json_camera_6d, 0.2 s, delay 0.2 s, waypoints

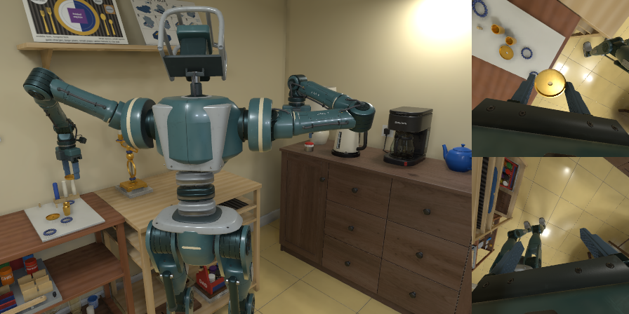R 244 -92 1305, 1 96 29, 99 3 -14, 110. L -692 76 1342, 1 96 29, 84 14 -52, 58. Base. Camera 696, -2 -96 -28
{"right": {"position": [0.244, -0.092, 1.305], "rotation": [0.146, -0.284, 0.948, 0.989, 0.030, -0.143], "gripper": 0.110}, "left": {"position": [-0.692, 0.076, 1.342], "rotation": [0.542, -0.248, 0.803, 0.840, 0.143, -0.523], "gripper": 0.058}, "base": [0.000, 0.000, 0.000]}

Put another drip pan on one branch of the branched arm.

{"right": {"position": [0.245, -0.092, 1.306], "rotation": [0.147, -0.283, 0.948, 0.989, 0.027, -0.145], "gripper": 0.110}, "left": {"position": [-0.672, 0.036, 1.332], "rotation": [0.254, -0.285, 0.924, 0.967, 0.059, -0.248], "gripper": 0.046}, "base": [0.000, 0.000, 0.000]}
